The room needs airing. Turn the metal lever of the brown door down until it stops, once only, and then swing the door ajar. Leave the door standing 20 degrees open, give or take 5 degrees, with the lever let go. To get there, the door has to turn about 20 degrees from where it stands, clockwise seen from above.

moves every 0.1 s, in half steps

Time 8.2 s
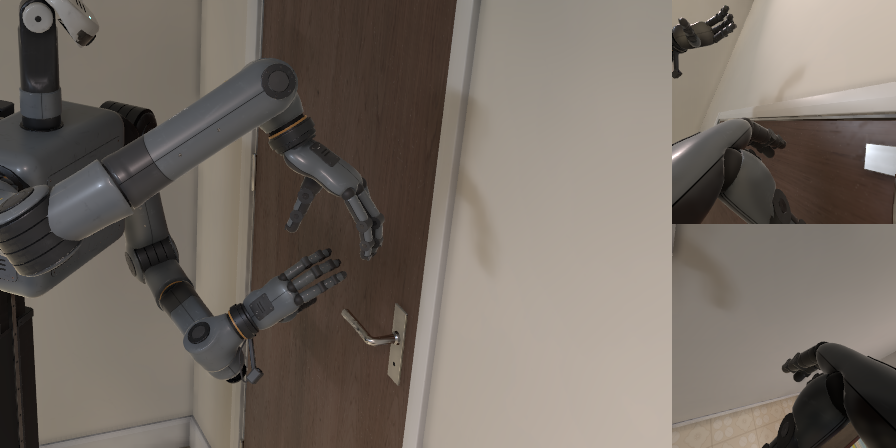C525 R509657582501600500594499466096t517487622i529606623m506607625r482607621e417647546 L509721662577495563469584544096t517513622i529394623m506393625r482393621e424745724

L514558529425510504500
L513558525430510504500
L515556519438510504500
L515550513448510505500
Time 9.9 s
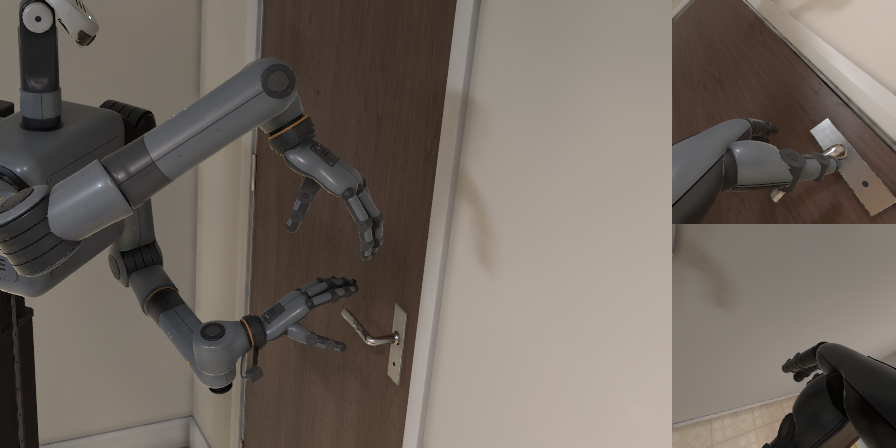C525 R509657582501600500594499466096t517487622i529606624m506607625r482607621e417647546 L516743668583544534463590476070t580452606i532367607m506364616r480375613e417746722

Lt479445468i501493493r498485489
Lt482477487i500497496m500494494r499489490
Lt492495498i499506505m500503502r500496496
Lt500501502i497527513m500521512r501508505
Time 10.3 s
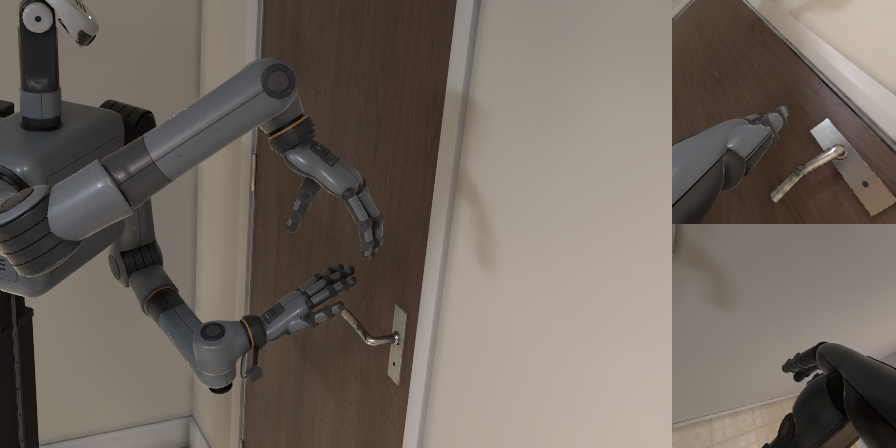C525 R509657582501600500594499466096t517487622i529606624m506607625r482607621e417647546 L516743668583544534463590476029t563400575i533359599m506350604r478358600e417746722

Lt503503503i495549511m500544514r503532515
Lt504504503i496546502m500553505r505549509
Lt501503502i497533493m500543496r504548499
Lt501502502m500523493r503531494
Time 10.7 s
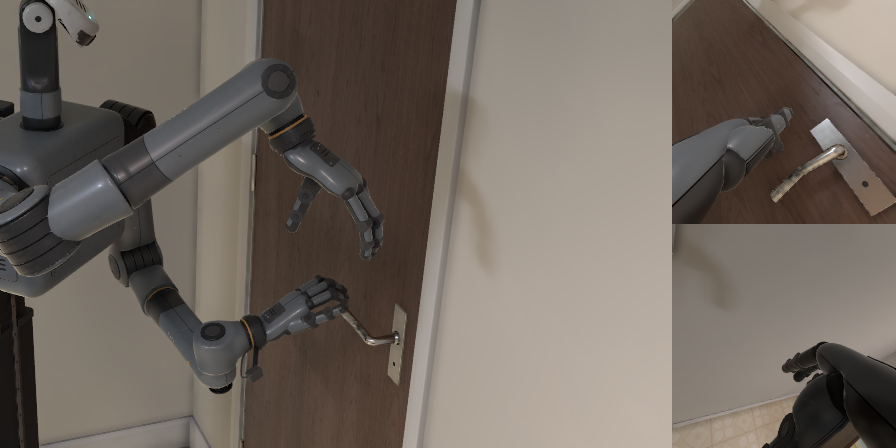C525 R509657582501600500594499466096t517487622i529606623m506607625r482607621e417647546 L516743668583544534463590476000t566403578i528412608m506405615r483405611e417746722

Lt501502501m500510496r501514497
Li500502499r501507498
L502500501
L515498505
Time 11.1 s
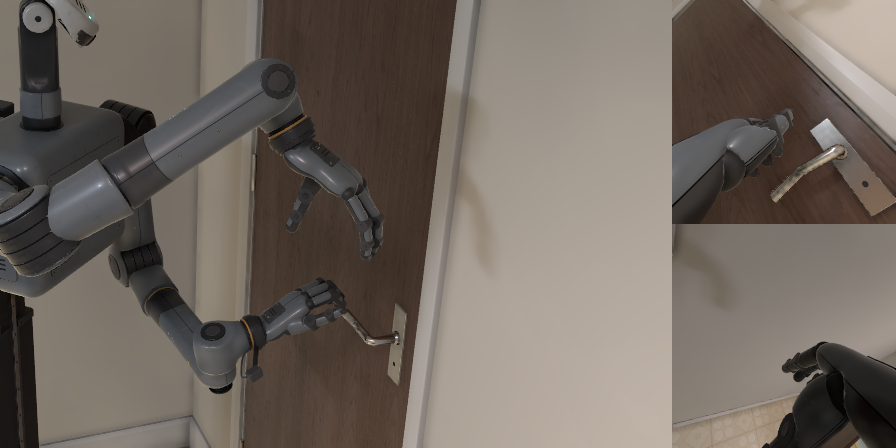C525 R509657582501600500594499466096t517487622i529606624m506607625r482607621e417647546 L516743668583544534463590476000t566405579i527419605m506415611r484421606e417746722

L533498508
L546502512
L552506516
L545516516
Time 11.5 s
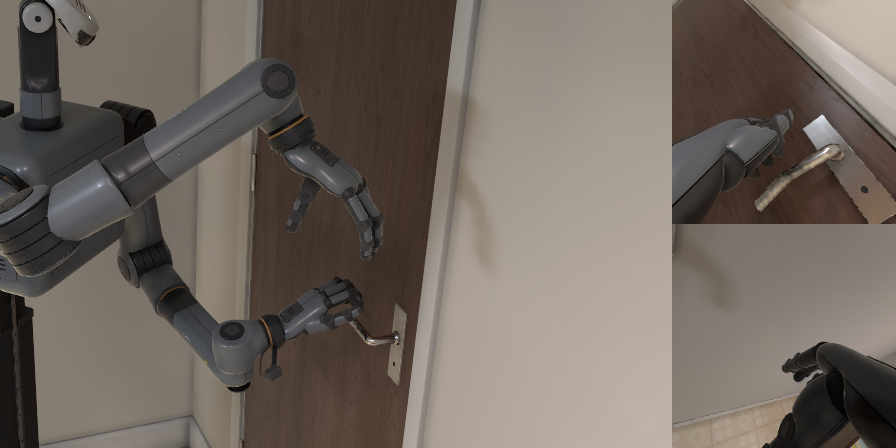C525 R509657582501600500594499466096t517487622i529606623m506607625r482607621e417647546 L525744670583544534463590477000t567405579i527419605m506415611r484421606e423746722

L537530516
L522536509
L511534504i499508497m500508496r501508496
L504526501i499513493m500514492r501513493
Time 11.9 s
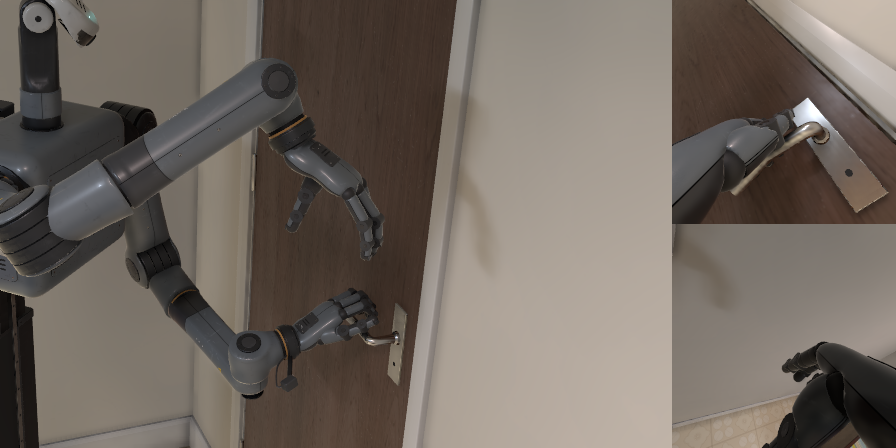C525 R509657582501600500594499466096t517487622i529606624m506607625r482607621e417647546 L531751672583544534463590476000t567405579i527420604m506417610r484423605e426746721

L499520502i499513493m500514492r501513492
L501516502i499511492m500513491r501512491
L505512506i499510491m500511490r500501499
L506510506i499509491m500510490r500498502
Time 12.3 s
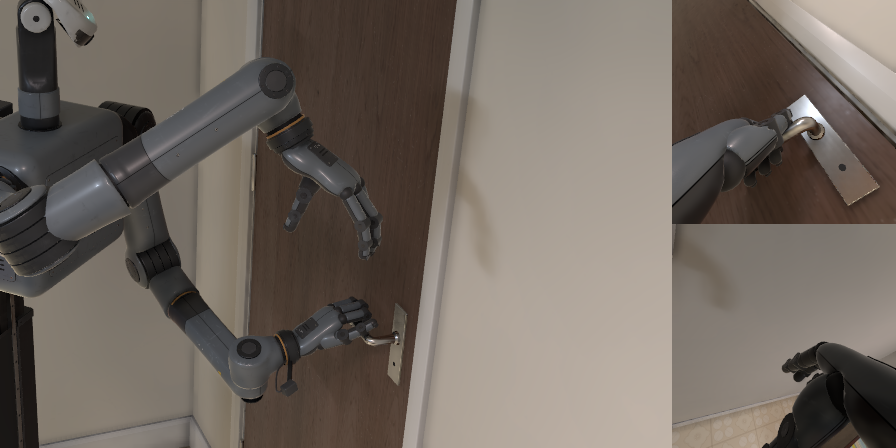C525 R508657582501600500594499466096t517487622i529606624m506607625r482607621e417647546 L531753671584543533463590476000t565404578i526436594m506435599r485437596e426746721

L508510509i500507490m500508489
Li500506490m500507489
Li500500501m500507489
Li500500499m500501499r500502498
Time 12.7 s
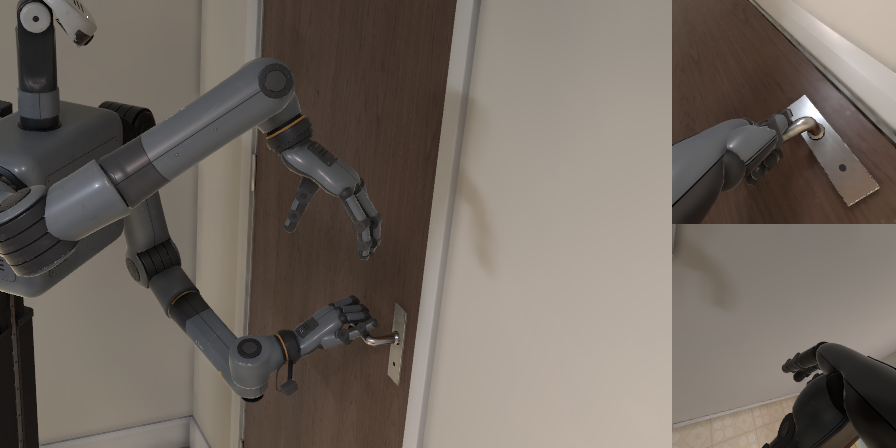C525 R508657582501600500594499466096t517487622i529606624m506607625r482607621e417647546 L531752671584543533463590476000t565404578i526443584m506444585r485433599e426746722

Li500501499m500501499r500503498
L506512506501496502500i500502498m500501498r500504497
L507514504495496503500i500502497r500505496
L505520504487496502500i500502496m500502496r500505496
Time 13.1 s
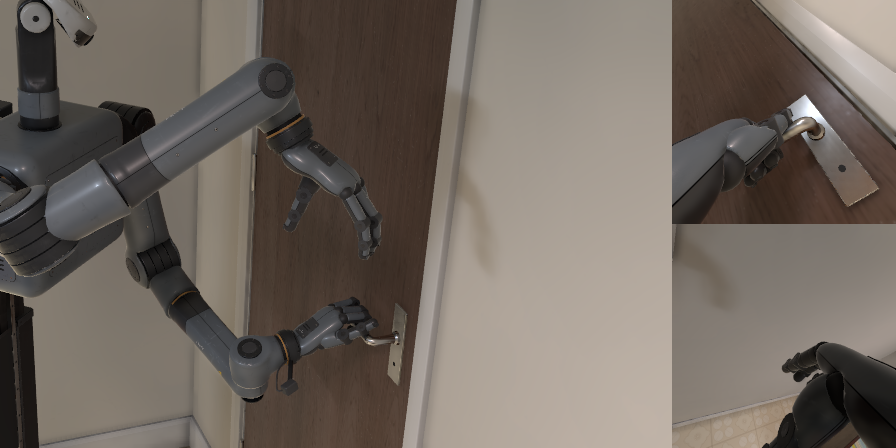C525 R508657582501600500594499466096t517487622i529606624m506607625r482607621e417647546 L531753671584544531463589474000t565404578i526443585m506445584r485437596e426746721

L506526500479498502500i500503496m500502496r500505495
L505530497472498502500i500502496m500502496r500505495
L504532495468500503500i500502496m500502496
L504534493466500502500i500502496m500502496r500503497e506500495
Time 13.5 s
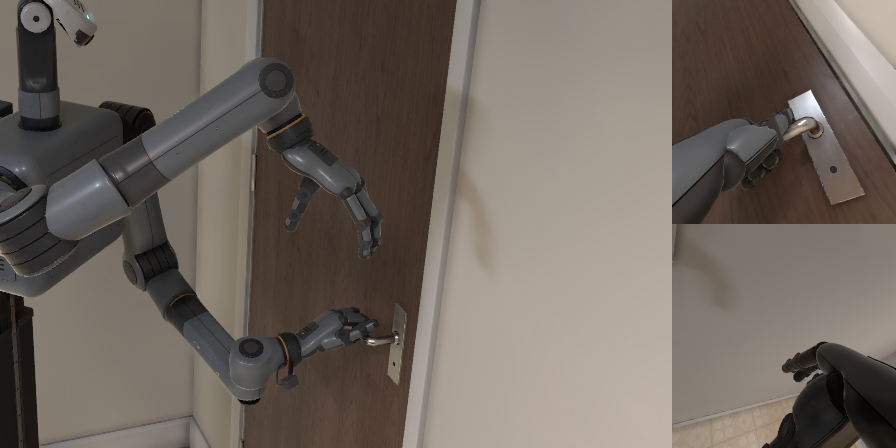C525 R508657582501600500594499466096t517487622i529606623m506607625r482607621e417647546 L532756669585549520463582456000t566404578i526444581m506446580r486442591e425746719

L505534489465502500500i500502496m500501496r500503497e509500499
L505534489465502500500i500502496m500501496r500503497e500502494
L504532487465504500500i500502496m500501496r500503497
L505532485466504500500m500501496r500503497
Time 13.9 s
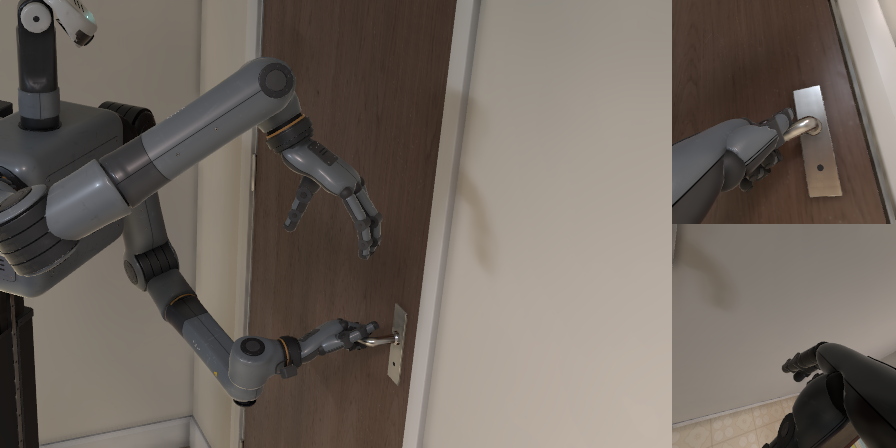C525 R508657582501600500594499466096t517487622i529606624m506607625r482607621e417647546 L532759666586551504462569439000t567405578i526445578m506447577r486444589e426746719

L505530485468504501500i500501496m500501496r500503496
L505528485473504500500i500501496m500501496
L504526487477504499500m500501496r500502496
L504526487479504500500i500501496m500501496r500502496
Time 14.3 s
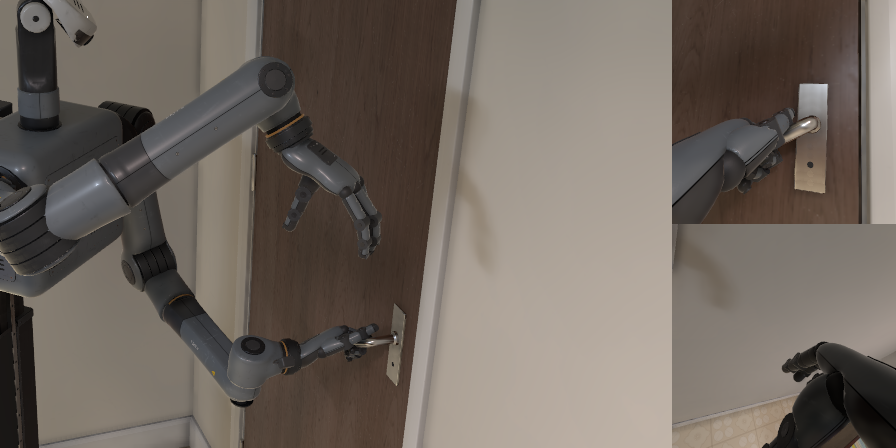C525 R508657582501600500594499466096t517487622i529606624m506607625r482607621e417647546 L533761662587548486459553426000t568405578i526446575m506447574r486447585e425746719

L504524489483502501500
L504524489487502502500i500501496m500500496r500502496
L505524489489502501500
L505522489489502501500i500501496m500500496r500502496
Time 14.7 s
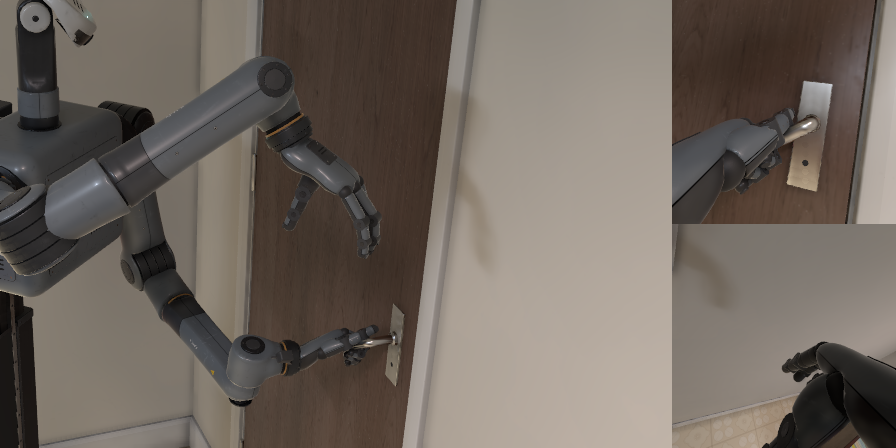C525 R508657582501600499594499466096t517487622i529606624m506607625r482607621e417647546 L533761660587545478457546422000t568405579i525447572m506446571r486448581e425746719

Lr500502496
L505524491m500500496
Li500500496r500501496
hold
Lm500500496r500501497
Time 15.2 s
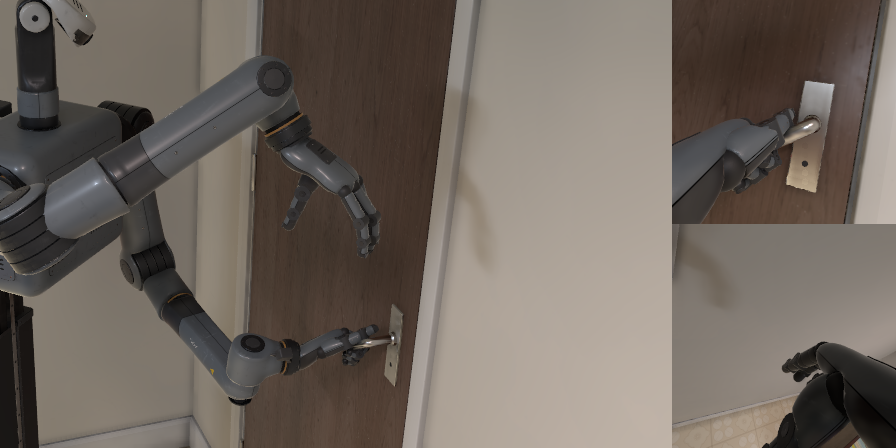C525 R508657582501600499594499466096t517487622i529606624m506607625r482607621e417647546 L533761660586545477456544422000t568405579i525448570m506447569r486449577e424746720

L502524488i500500497r500501497
L496524486498500501500r500501497
L486524483498502501500i500500497r500501497
L479524481498504501500r500501497
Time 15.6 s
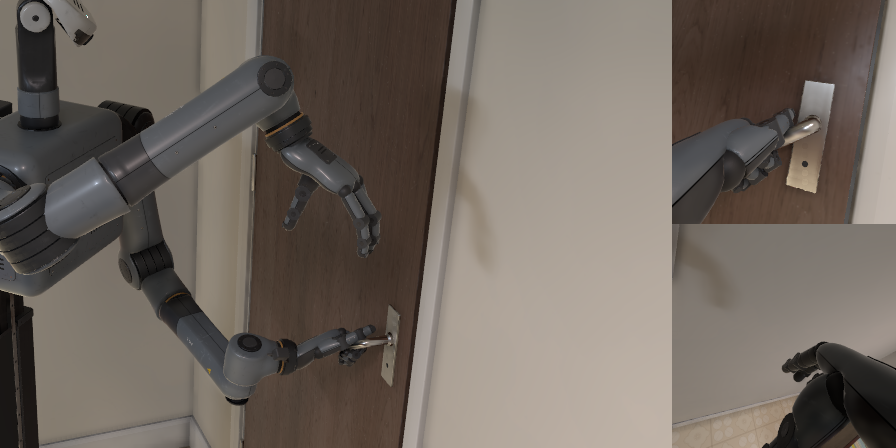C525 R508657582501600499594499466096t517487622i529606624m506607625r482607621e417647546 L531761659586545476455544422000t568405579i525449570m506448568r486449574e423746720

L467524477498506501500i500500496r500501497
L456524474500506500500m500500496r500501497
L439522473508506502500r500501497
L426520475516506503500r500501497
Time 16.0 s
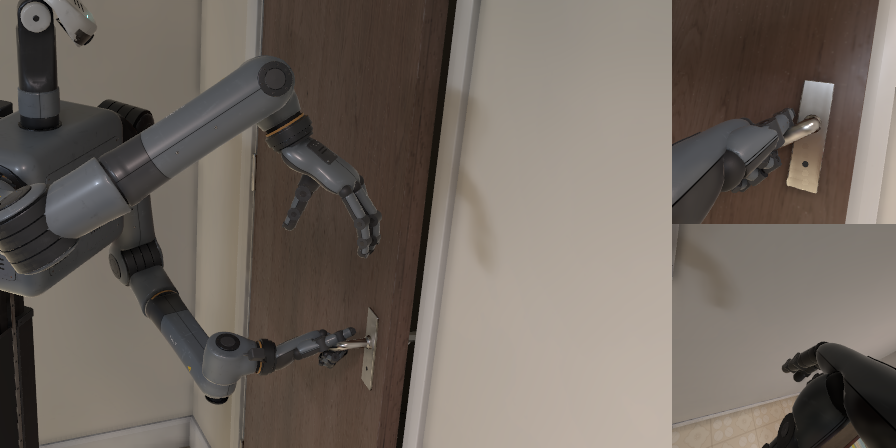C525 R508657582501600499594499466096t517487622i529606624m506607625r482607621e417647546 L521761656584546472451546426000t567405579i525450569m506449567r486449573e417746723

L414516482525506501500i500500497r500501497
L406514486531506501500i500500497m500500496r500501497
L405512490535506502500r500501497
L406510494537504501500i500500497r500501497
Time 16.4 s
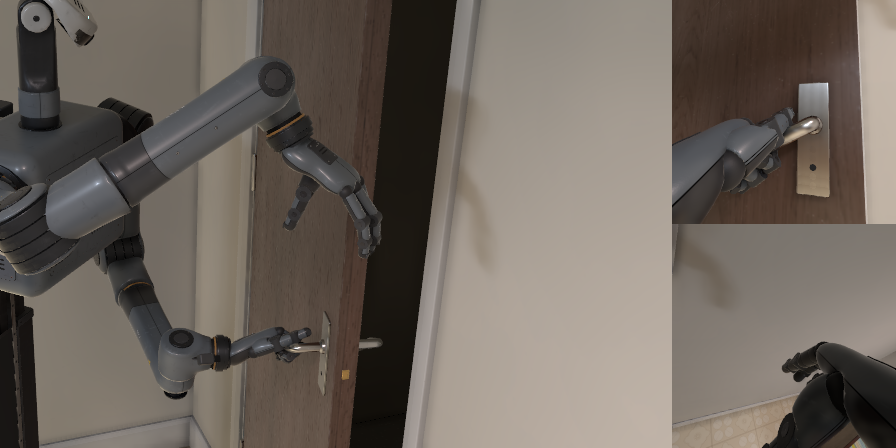C525 R508657582501600499594499466096t517487622i529606624m506607625r482607621e417647546 L500760655583550475447559439000t567404578i525450568m506450566r486451571e406744731

L413508498540504498500i500500497r500501497
R506504494 L424506502541502496500i500500497r500501496
L438504504542500494500i500500497m500499496
L450504506542498492500i500500497
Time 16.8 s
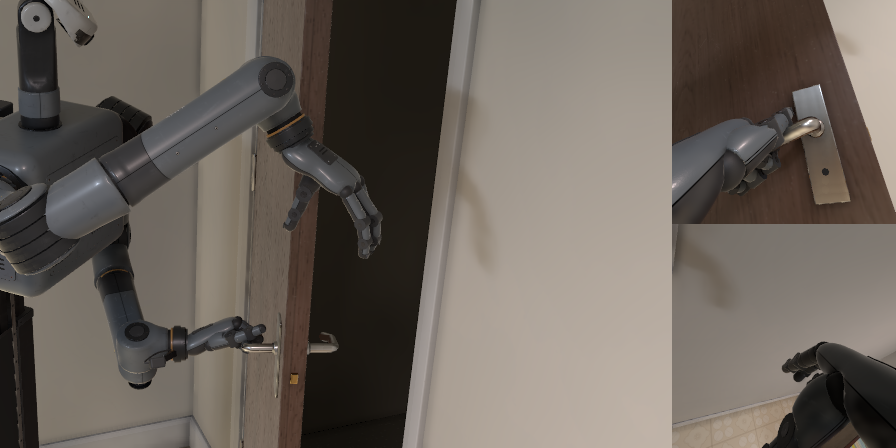C525 R508657582501600499594499466096t517487622i529606624m506607625r482607621e417647546 L483757657585550483447574459000t567404578i525451567m506450565r486452570e399740739

L465504506542496492500i500500497m500499496r500501496
L475504505540494493500
L484506504533492493500i500500497m500499496
L491508501530492492500r500500496
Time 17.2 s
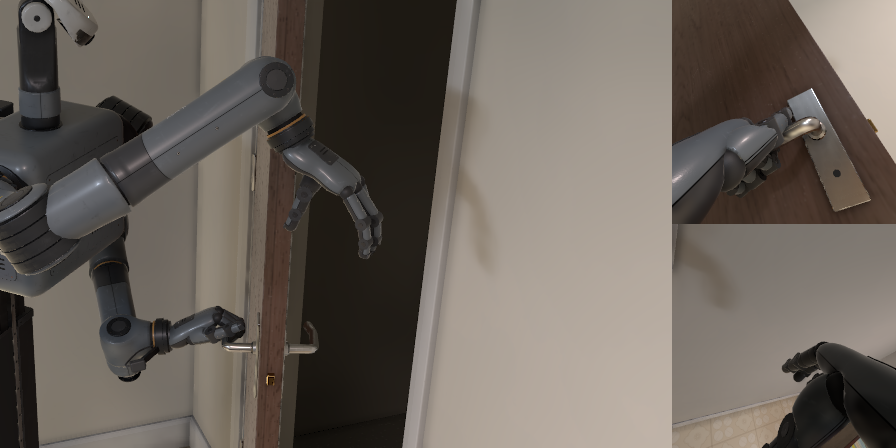C525 R509657582501600499594499466096t517487622i529606624m506607625r482607621e417647546 L476754659587548491451584476000t566404577i525452566m506451564r486453568e398738743

L498510501527490494500
L502510501525488495500t501501501m500499497r500500497
L500510500523488494500i500499508m500500509r500499508
R503502497 L498508499523490492500t500502502i500487529m500488534r499486528
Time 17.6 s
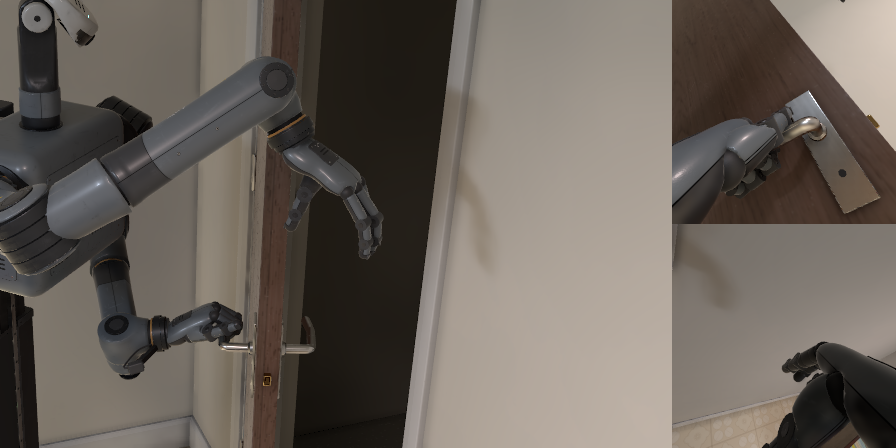C525 R509657582501600499594499466096t517487622i529606624m506607625r482607621e417647546 L476753660588547495453587483000t567403577i525452565m506452563r486454568e398737744

Li502472536m500472544r498474534
Li502471529m500461537r497466529
Lt503502502i501480512m500471517r498475513
Li501489504m500485505r499488504
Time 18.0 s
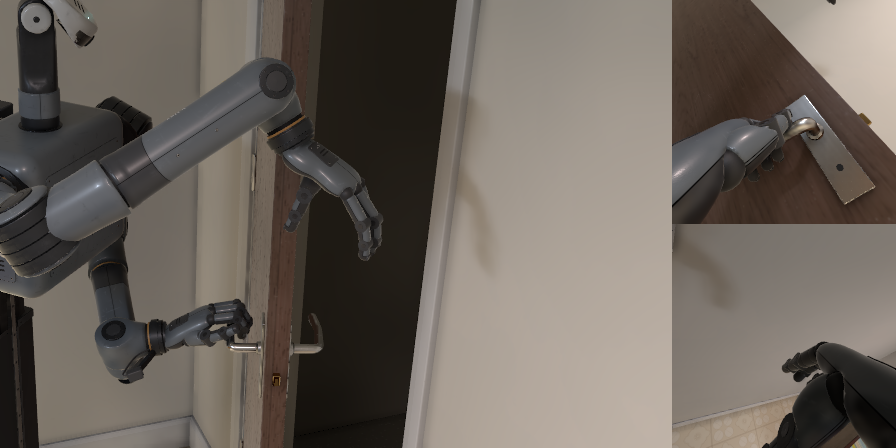C525 R509657582501600500594499466096t517487622i529606624m506607625r482607621e417647546 L475753660589545501456589489000t565404579i527424603m506419610r484423606e398738743

Lt502501501m500496501r500498500
L498498501502498499500m500499500
L492494500502498499500
L488488498
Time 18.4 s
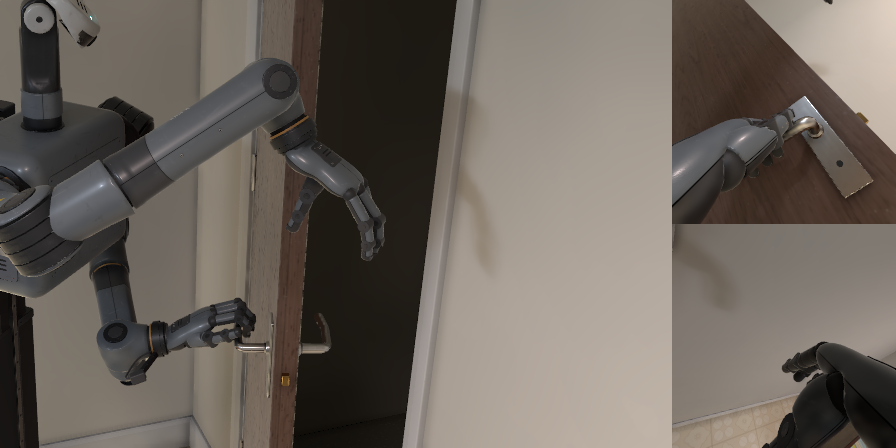C525 R509657582500600500594499466096t517487622i529606624m506607625r482607621e418647546 L476753660590544503456589490000t567405580i527419605m506415611r484421606e397738742

L492480500r500501499
L496472501
L496462499502500501500
L482448497
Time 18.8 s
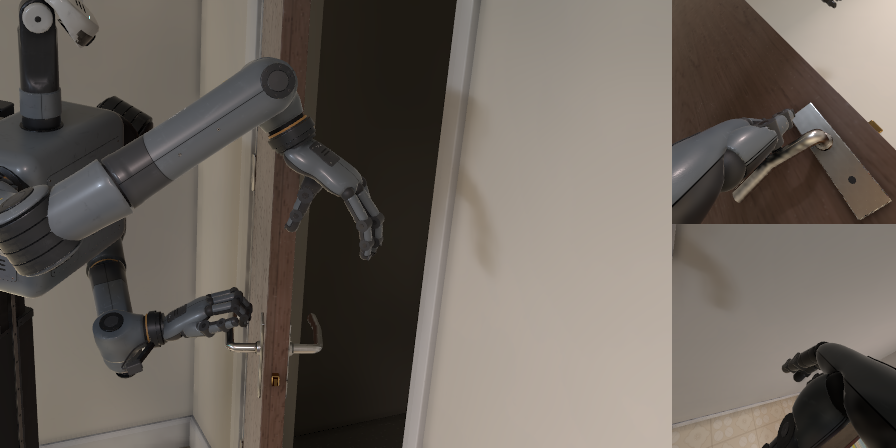C525 R509657582501600500594499466096t517487622i529606624m506607625r482607621e417647546 L474747660590544504457590490000t567405580i527419605m506415611r484422605e396737743

L458438493
L435436493
L421446492
L417460491
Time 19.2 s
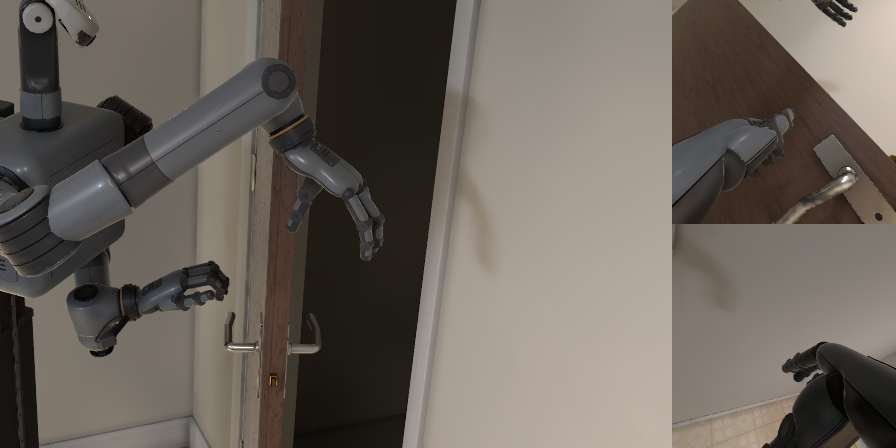C525 R509657582501600500594499466096t517487622i529606624m506607625r482607621e417647546 L464735659590544504456589491000t567405580i527419605m506415611r484422605e389735744

L421470492
L433476494
L449482495
L468490496
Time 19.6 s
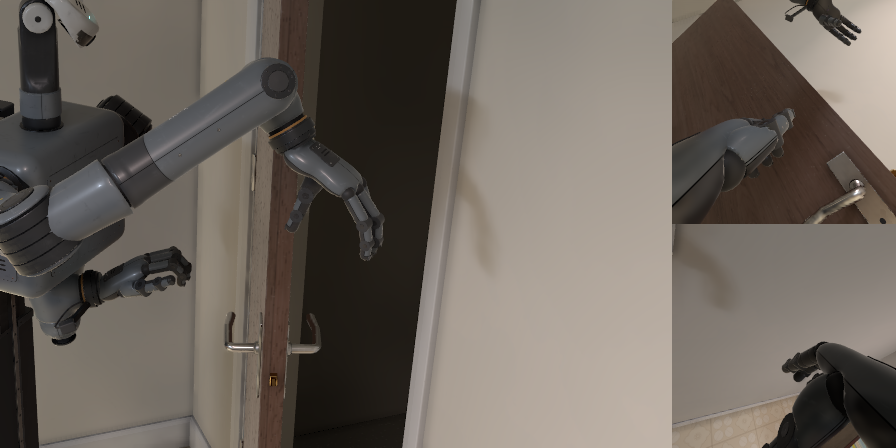C525 R509657582501600500594499466096t517487622i529606624m506607625r482607621e417647546 L447728658590544505457590490000t567405580i527419605m506415611r484422605e383732744

hold
L498500499500502500500
hold
hold
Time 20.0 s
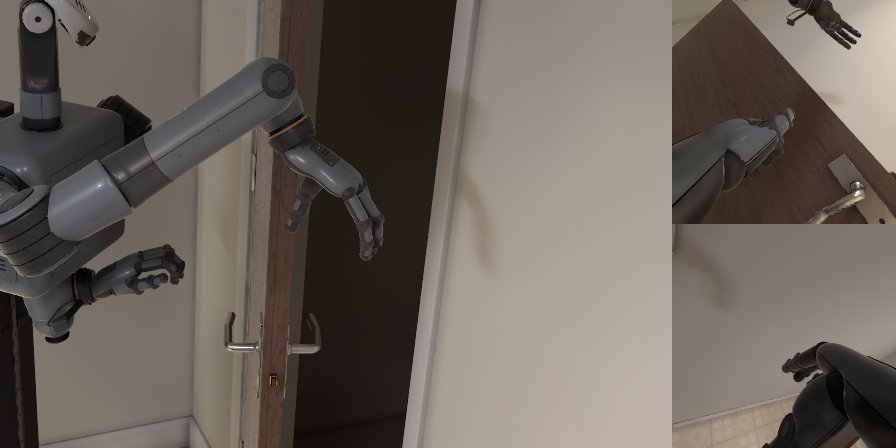C525 R509657582501600500594499466096t517487622i529606623m506607625r482607621e417647546 L445728658590544504457590491000t567405580i527419605m506415611r484422605e383732744

hold
hold
hold
hold
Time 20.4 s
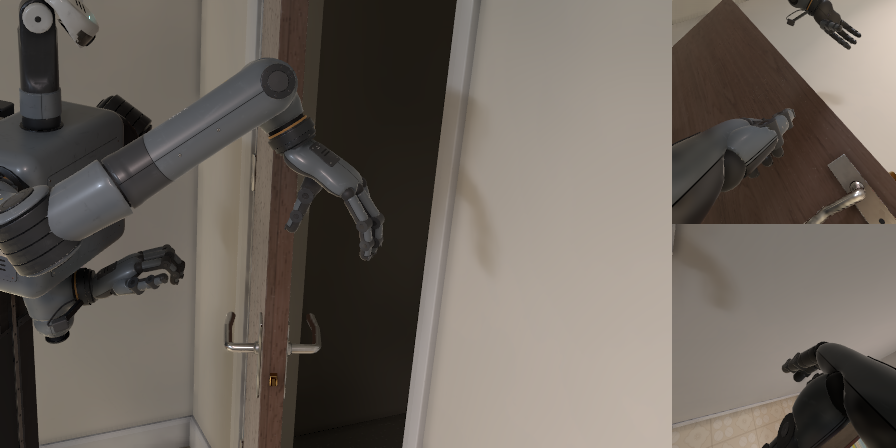C525 R509657582501600500594499466096t517487622i529606624m506607625r482607621e417647546 L445728658590544504457590491000t567405580i527419605m506415611r484422605e383732744

hold
hold
hold
hold
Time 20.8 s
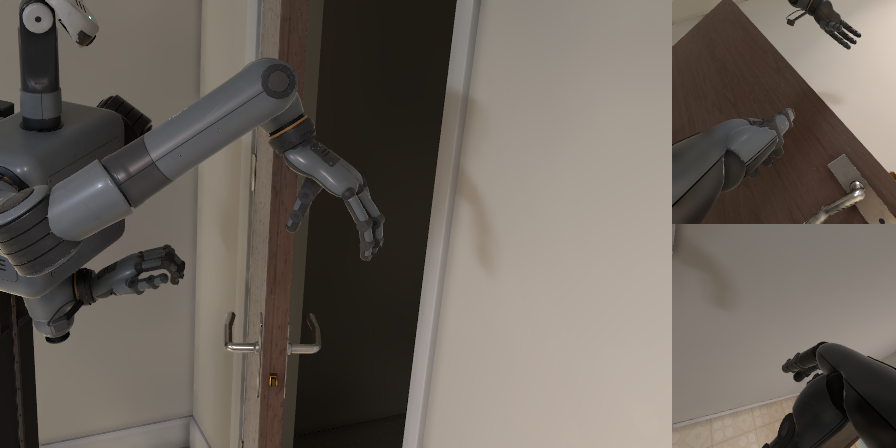C525 R509657582501600500594499466096t517487622i529606624m506607625r482607621e417647546 L445728658590544504457590491000t567405580i527419605m506415611r484422605e383732744

done
